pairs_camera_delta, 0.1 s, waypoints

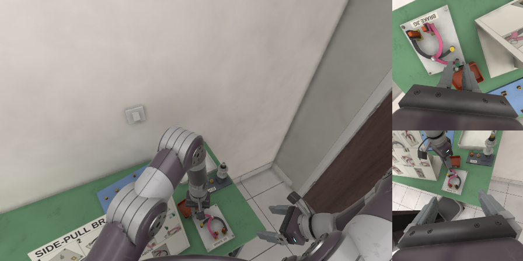R 237 302 628, -55 29 79, 62 -49 61, 94. L 7 352 824, -1 78 63, -100 -5 5, 25. Base. Camera 908, 0 -72 -70

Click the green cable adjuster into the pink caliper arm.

R: position x=+0 y=+0 z=-1 rotation rx=+0.1 ry=+0.0 rz=+0.0 | L: position x=+0 y=+1 z=+2 rotation rx=-0.3 ry=-0.4 rz=-0.4 | base forward=+0 left=+0 turn_left=+0.0
